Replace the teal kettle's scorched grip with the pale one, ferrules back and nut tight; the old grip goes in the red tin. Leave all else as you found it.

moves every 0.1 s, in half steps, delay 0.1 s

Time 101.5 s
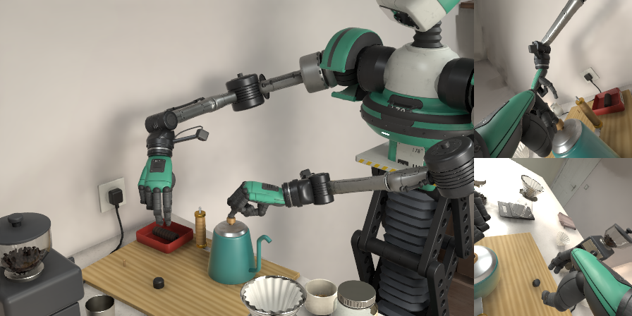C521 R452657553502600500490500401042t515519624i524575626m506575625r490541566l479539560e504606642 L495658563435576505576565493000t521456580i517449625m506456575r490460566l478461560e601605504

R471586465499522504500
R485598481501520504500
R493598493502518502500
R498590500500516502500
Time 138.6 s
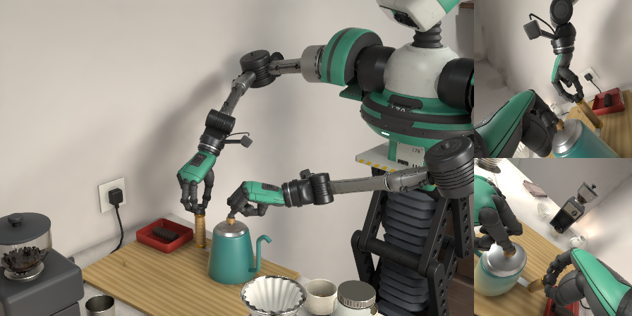C521 R473661580500600500423500436019t514530624i524564626m506564625r490542556l478542551e514597677 L494658563435576505576565493000t521456580i517449625m506456575r490460566l478461560e601605504

R498502498502610500500t502511497i498491497
R498502500502612500500t502509498i499493498m500496498
R498502500502594500500t501503499i500498499m500499500 Li500503498
R498502500502568500500t500500499i500501500m500501501
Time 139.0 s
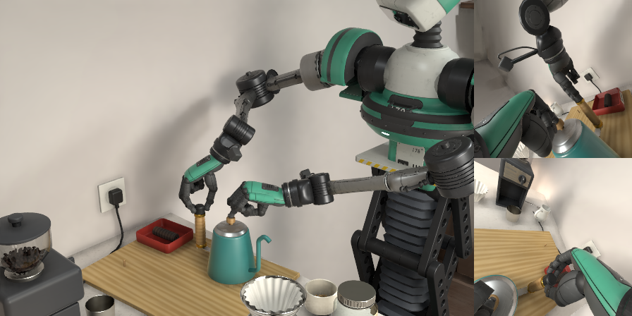C521 R473661580500600499400500508018t514530624i524563625m506563624r490542557l478542551e511611664 L494658563435576505576565493000t521456580i517449625m506456575r490460566l478461560e601605504

R498502500502518500500t500499500i500502501m500502501
R500502500502468498500t501499500i500503500m500503500
R500502502502426498500t501499500i500503500m500503500
R500500502502398498500t500498500i500504500m500503500
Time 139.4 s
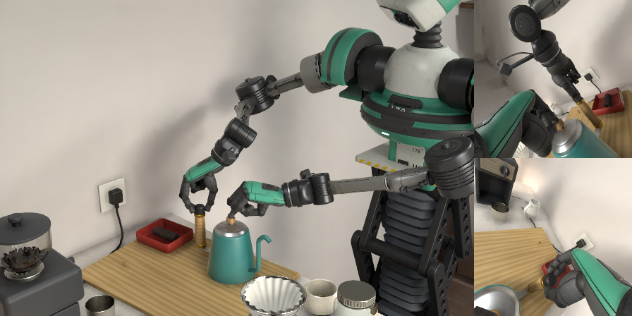C521 R473661580500600500400500493023t514528624i524566625m506566625r490542557l478542551e512609667 L494658563435576505576565493000t521456580i517449625m506456575r490460566l478461560e601605504

R502500500500392498500t500498500
R500500498498396498500i500502500m500502500r500499502l500499501
R496498499498404498500t501499500r500497504l501497503
R494498499498414500500t501499500r500498506l501498505
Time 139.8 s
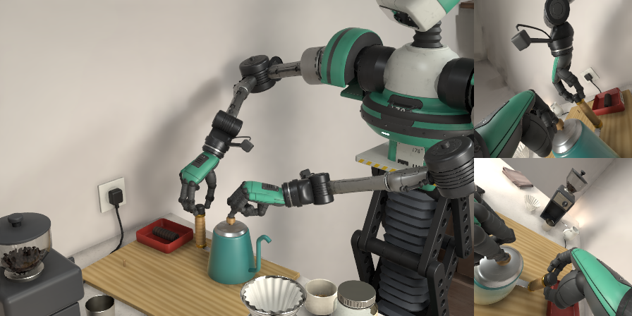C521 R473661580500600502434502425028t514526624i524569626m506568625r490541558l478540553e514597678 L494658563435576505576565493000t521456580i517449625m506456575r490460566l478461560e601605504

R494498499496422499500r500500504l500499503
R494498499498422500500r500499503l500500502
R494498497498422500500r500500502l500500502
R497500495498420498500r500500502
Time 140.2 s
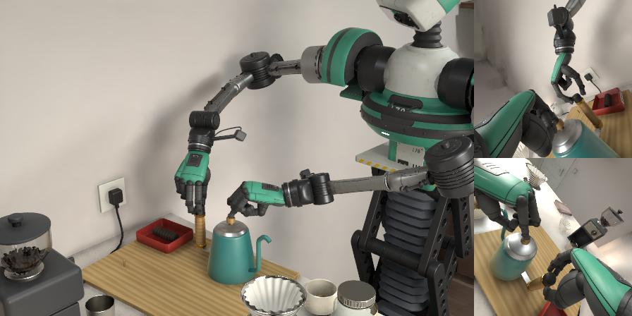C521 R472661580499600501487501401029t515525624i524569625m506569625r490540563l478539557e513598676 L494658563435576505576565493000t521456580i517449625m506456575r490460566l478461560e601605504

R496500497500410498500r500500502
R498502498500394500500r500500502l500500502e473546423
R499500496500386500500
R501500496502384498500
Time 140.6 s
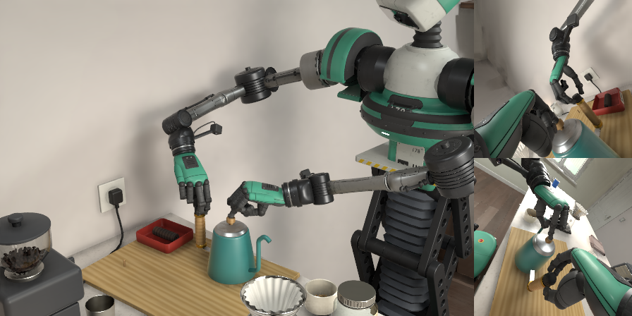C521 R472661580499600500558501419029t515525624i524569625m506569625r490540566l478539559e508607661 L494658563435576505576565493000t521456580i517449625m506456575r490460566l478461560e601605504

R502500498502384498500
R502500498502384500500
R502500498502400500500
R502498500504424501500e490482436
